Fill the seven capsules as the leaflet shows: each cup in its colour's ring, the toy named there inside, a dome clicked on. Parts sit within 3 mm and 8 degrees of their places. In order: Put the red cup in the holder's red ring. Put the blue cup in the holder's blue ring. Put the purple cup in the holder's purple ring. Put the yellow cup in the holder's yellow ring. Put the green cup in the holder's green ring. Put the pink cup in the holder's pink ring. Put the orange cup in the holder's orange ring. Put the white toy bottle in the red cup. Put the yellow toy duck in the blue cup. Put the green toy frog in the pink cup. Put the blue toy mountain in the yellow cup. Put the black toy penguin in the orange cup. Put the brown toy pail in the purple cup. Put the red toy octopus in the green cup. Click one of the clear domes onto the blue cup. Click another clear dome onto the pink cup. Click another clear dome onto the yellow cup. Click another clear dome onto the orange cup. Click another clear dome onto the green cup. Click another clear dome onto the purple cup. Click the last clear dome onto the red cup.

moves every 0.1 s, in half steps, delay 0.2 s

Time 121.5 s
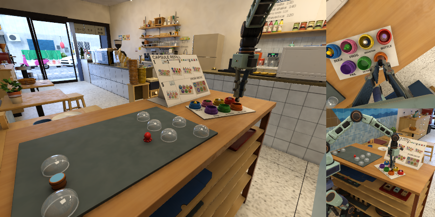C520 R593546428500600500594500534014e574439351

R500526500499500502513
R500516500
R500506500500500500500
hold
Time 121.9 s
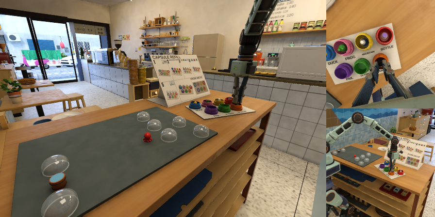C520 R593554428500600500594500533015e574442353

hold
hold
R495480497
R485462490500500500514
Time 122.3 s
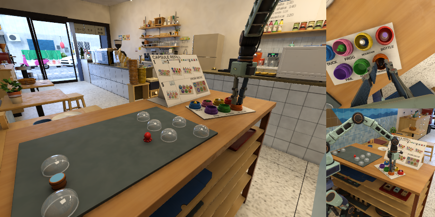C520 R593555428500600500594500533027e574442353

R459462468500496500500
R431478444500490500500
R418490436500488500500
R416494435498488499500
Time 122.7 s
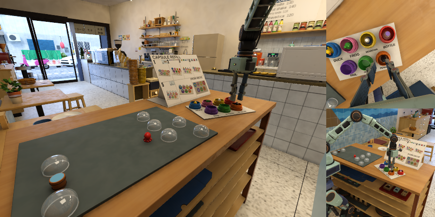C520 R589549424499600500594501535040e572437349

R418498436498488499500
R416498435499488502500
R417498433499488502500
R416498432497490501500
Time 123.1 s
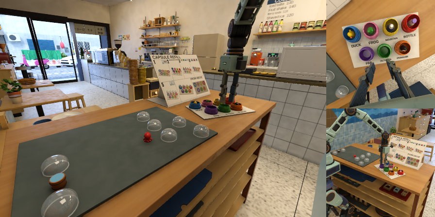C520 R571547410500600500590500543041e565427337

R415498433497490501500
R416498435499488502500
R416496435499488502500
R415496433500488500500
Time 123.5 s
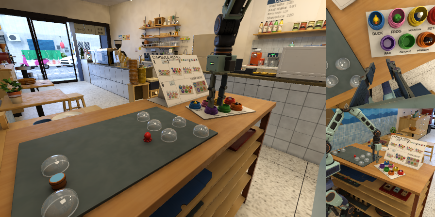C520 R555547397500600500587500549041e559421327

R416498435500488500500
R417498433497490501500
R415498433497490501500
R416500435499488502500
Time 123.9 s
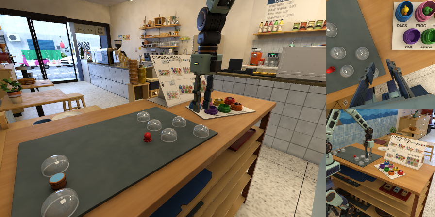C520 R535546380500600501581500558041e555417318

R415498433499488502500
R417496433499488502500
R417498433500488500500
R417498433500490500500
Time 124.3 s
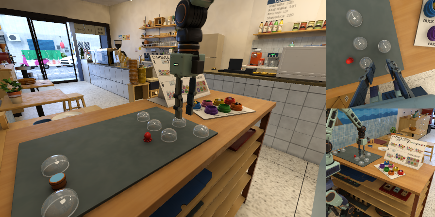C520 R519546367500600500577500564041e551416311

R416498435497490501500
R415498433497488501500
R418500436499488502500
R416498435499488502500
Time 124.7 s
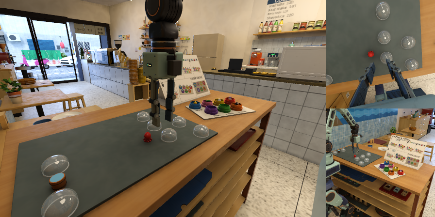C520 R501545352500600500571500570041e546416306

R419498434499488502500
R417498433499488502500
R416496435499490502500e460514478
R415498433500490500500
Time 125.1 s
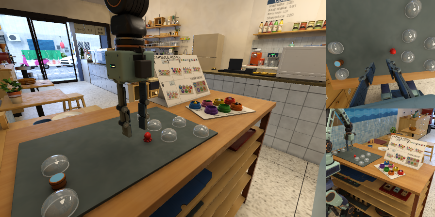C520 R480545335500600500564500577041e539418303

R416498432502488501500
R417500433499488502500
R423502439499488502500
R432508447499488502500
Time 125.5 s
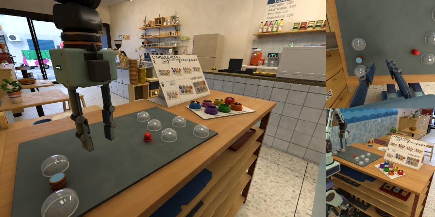C520 R462544321500600500557500582041e529422298

R455514463
R472518477
R487512491
hold
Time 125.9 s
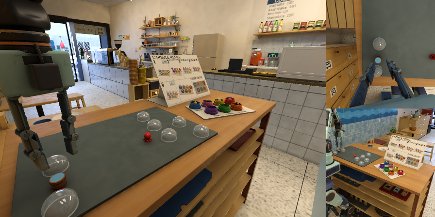C520 R449546309500600499551500586041e520427296

R500498500
hold
hold
hold
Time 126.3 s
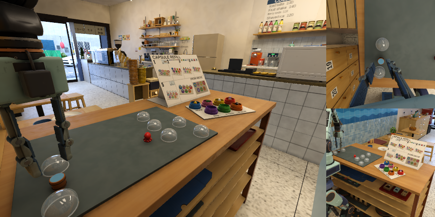C520 R447547308500600499551501586041e519428295

hold
R503520499503500499500
R504540498
R502544497
R502536501
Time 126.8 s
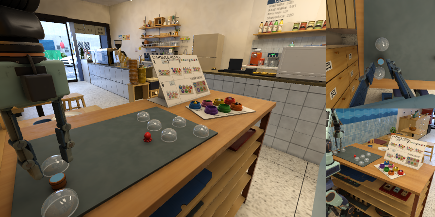C520 R447549308500600500551500586041e518429295

R499520502
R500506500
hold
R500498500500500500482
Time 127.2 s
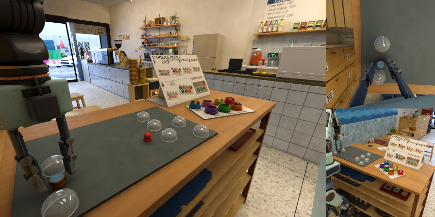C520 R447557307500600500551500586041e515431296

R500500500
hold
hold
hold
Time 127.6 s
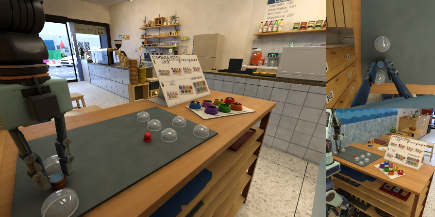C520 R447556307500600500551500586029e515431296

hold
R500476500500500500495
R504450505
R523434523500502500500
R544438542500506500500
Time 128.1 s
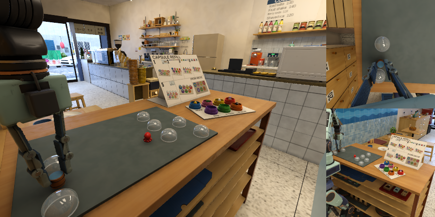C520 R447553307500600500551500586026e516431295

R564458559498512499500
R575482572498518499500
R580496578499518497500
R580498578501518498500
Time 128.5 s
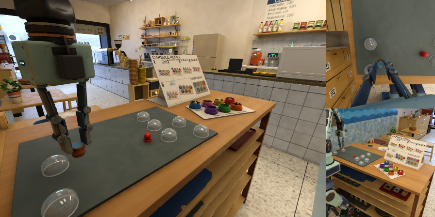C520 R458542318499600500556500583026e527423297

R580498578501516498500
R579498577500516500500
R579498577500516500500
R582500576501516498500
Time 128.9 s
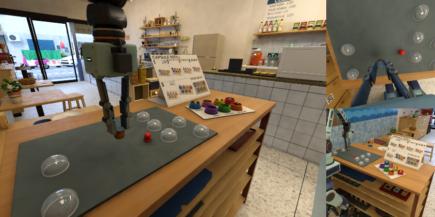C520 R475541335500600500567500575026e536419301

R580500575501516498500
R579498577501516498500
R580498578501516498500
R582498576501516498500
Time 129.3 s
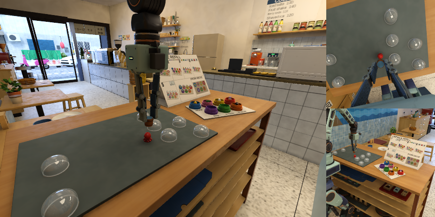C520 R492541352499600500575500566026e543416305

R580500575500516500500
R579498577500516500500
R580498578501516498500
R580498578501516498500
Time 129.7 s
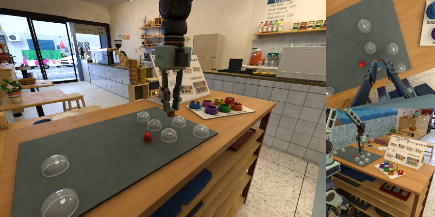C520 R510541369499600500583501556026e548416310

R580500575501516498500
R580498578501516498500
R580498575500516500500
R582498576500516500500
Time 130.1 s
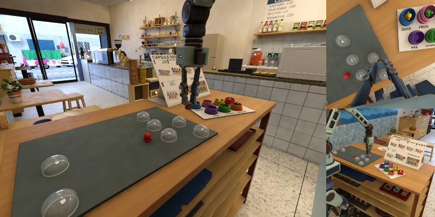C520 R527541386500600500589500546026e551419318

R579500577501516498500
R579500577503518499500
R573504570503518499500
R567508562503516499500
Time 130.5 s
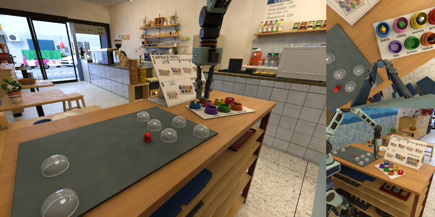C520 R544540403500600499594500534026e554423328

R546514543
R528516526500502500500
R511512512
hold
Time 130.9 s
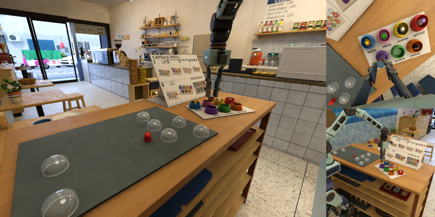C520 R555542414500600500597500526026e558429338

hold
hold
hold
R500500500
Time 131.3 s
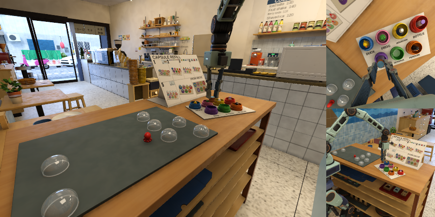C520 R557543416500600500597500526026e558430339

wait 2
R503516499
R504534498
R504540498
R501536498
R500530500
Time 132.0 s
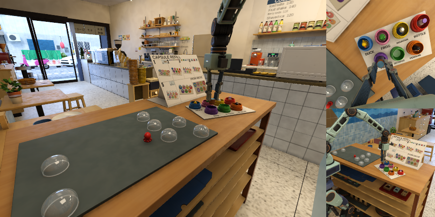C520 R557547416500600500597500526026e558431341

R501526498501500498513
R501516498
R500504500
hold
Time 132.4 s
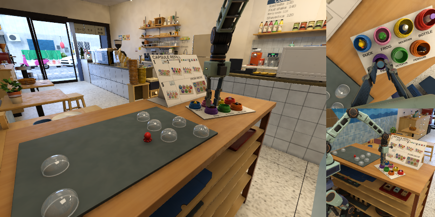C520 R558554415500600500597500526027e557434343

hold
hold
R495482497
R488464489500502500494
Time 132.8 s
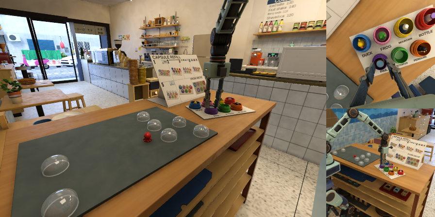C520 R558554415501600500597499526039e557434343

R470466473500510500496
R453480459500518500500
R442490449500526500500
R437494443499532502500
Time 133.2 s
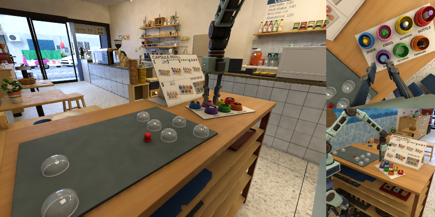C520 R553549411500600500598500521035e556430339

R430496436499536502500
R425498433500534500500
R423498432500534500500
R423496435500534500500
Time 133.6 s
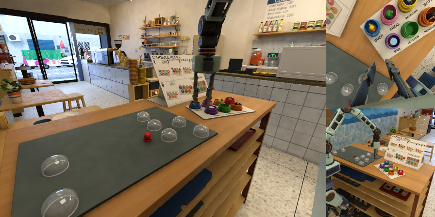C520 R541547400500600500600500500036e550425329

R425498433499532502500
R423498432499532502500
R423498432499534502500
R423498432499534502500
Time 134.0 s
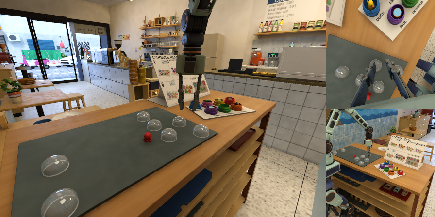C520 R522547383500600501596500472036e544421319

R421498431497534501500e468496454
R423496432500534500500
R425498436500534500500
R435500442499532502500
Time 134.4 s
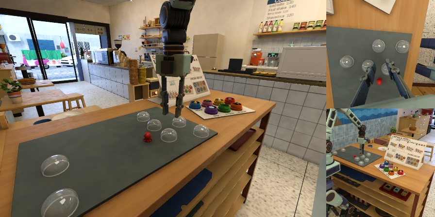C520 R506546368500600500586500448036e538420309

R446504452499528502500
R456508461499522502500
R467514471
R477516480
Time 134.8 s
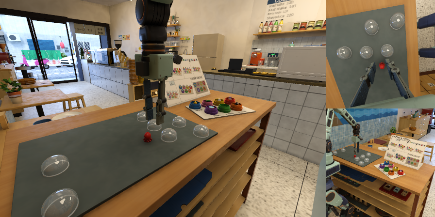C520 R493547356501600501572500430036e533420301

R489510491500500500500
R497504498
hold
hold
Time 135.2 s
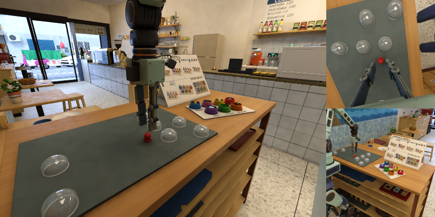C520 R489549352501600501570500428035e530421299

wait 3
R500516500499500502500
R498532499
R500534500497498501500
R500526500
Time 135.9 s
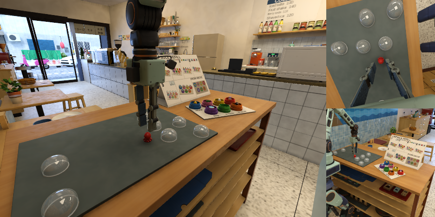C520 R489550352500600500570500428036e529422300

R501516498500500500500
hold
hold
R499498502500500500480
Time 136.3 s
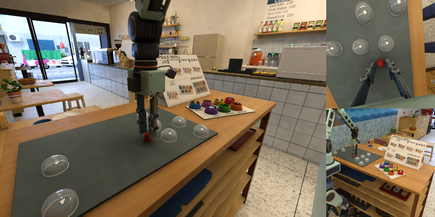C520 R489556352500600499570499429036e526424302

hold
R500500500
hold
hold
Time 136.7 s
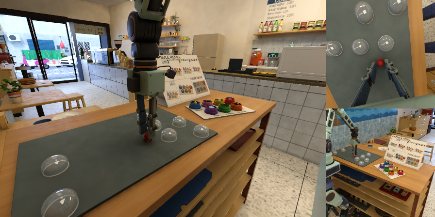C520 R489556352500600499570500429029e526424302

hold
R500474500500500500495
R503448502
R523436516500496500500
R543440533500492500500
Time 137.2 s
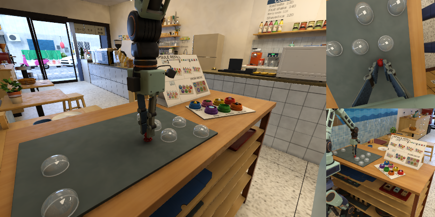C520 R489554352500600500570500429019e527423301

R560460547500480500500
R570482554500468500500
R577494561501466498500
R584498565501466498500
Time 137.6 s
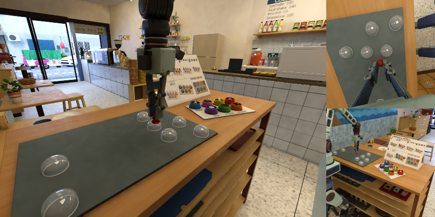C520 R497542358499600500576501435018e537418301

R586500565501468498500
R585500564501470498500
R584498565501468498500
R586498569501468498500
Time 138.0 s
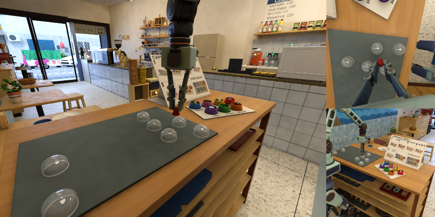C520 R514541372499600500590501456018e543418309

R589498569501468498500
R589498569501468498500
R587498568501468498500
R587498568501468498500
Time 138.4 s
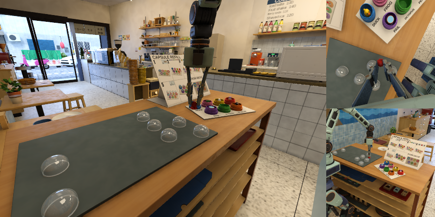C520 R533541387499600500598501478018e548419318

R588500566501468498500
R588500566501468498500
R584498565501466498500
R582500564502466501500
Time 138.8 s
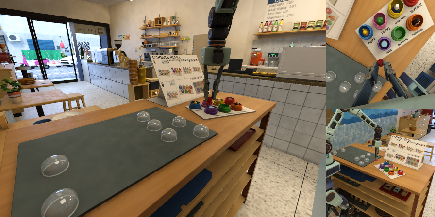C520 R552541402500600499600500503018e554423329

R572504555502468501500
R558508543501476498500
R539512531501486498500
R527516521
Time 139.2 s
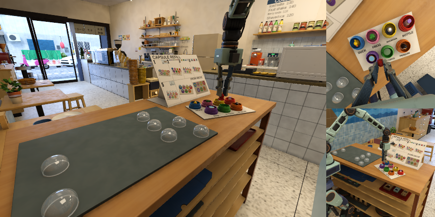C520 R567541415499600499597501524018e562429339

R514512512
hold
hold
hold
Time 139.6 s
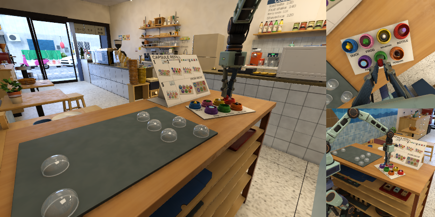C520 R575544421499600499594501533018e565433344

hold
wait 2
R500518500
R497534501
R499540502
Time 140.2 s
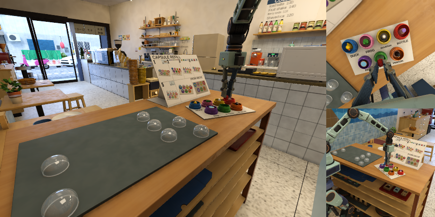C520 R575544421500600500594500533018e565433344

R500534500
R500530500
R500526500502500501513
R500516500
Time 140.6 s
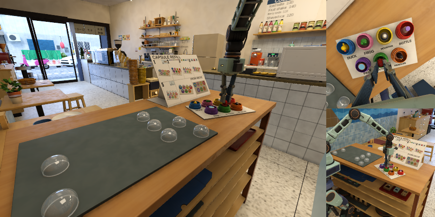C520 R575551421500600499594500533018e565436347

hold
hold
hold
hold
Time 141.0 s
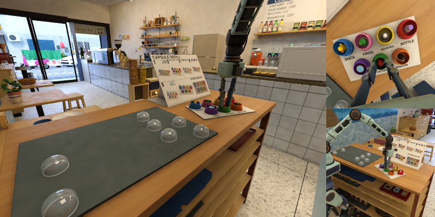C520 R575554421499600500594501533031e565437348

R493482496
R482462488500498500535
R453462466501492498500
R426480446499484497500
R411492438498482499500e462468453
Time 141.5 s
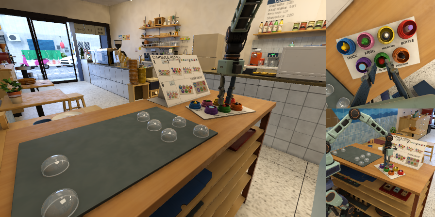C520 R573551420499600500594501534032e564434346

R411496438500482500500e463472454
R411498438500480500500
R408498436500480500500
R408498436497482501500
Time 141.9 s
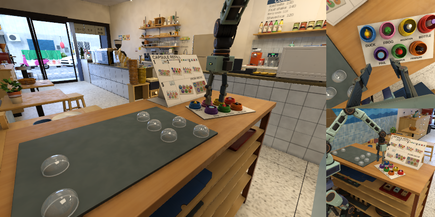C520 R556548407500600501589499545066e557427335

R411498436497484501500
R410500437499484502500
R410498437500482500500
R409498434498482499500
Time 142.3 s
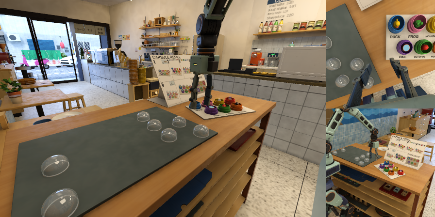C520 R536547393500600501582499557066e551422326

R411498438497482501500
R410500437499482502500
R410498437499482502500
R409498434499482502500
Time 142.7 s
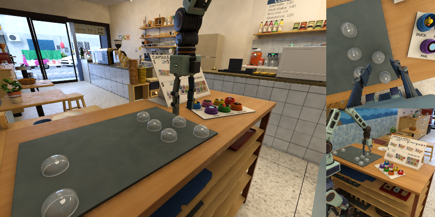C520 R517547379501600500573499568066e546420318

R410498437500482500500
R410498437500482500500
R411500436499484502500
R411500436499484502500
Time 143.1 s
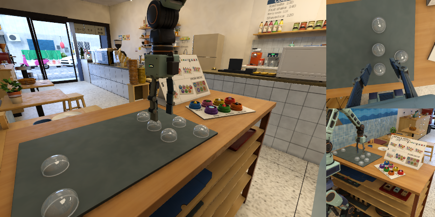C520 R500547366500600500565500576066e541420313

R410498437500482500500
R411498438500482500500
R411498436499482502500
R412500437499482502500
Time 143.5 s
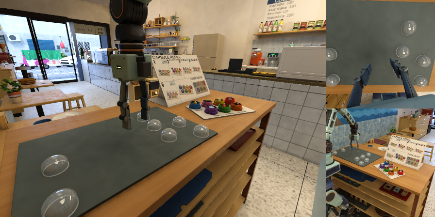C520 R478546350501600501553499585066e533422308

R411500436499482502500
R410500437500482500500
R411500438500482500500
R415502441499482502500
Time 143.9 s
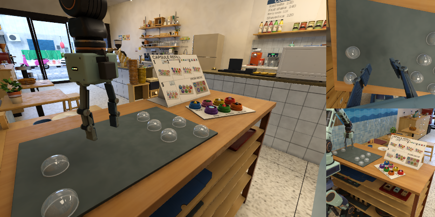C520 R459546336500600500541500591066e524427305

R428508449501482503500
R450514464
R470518477499496502500
R487512491
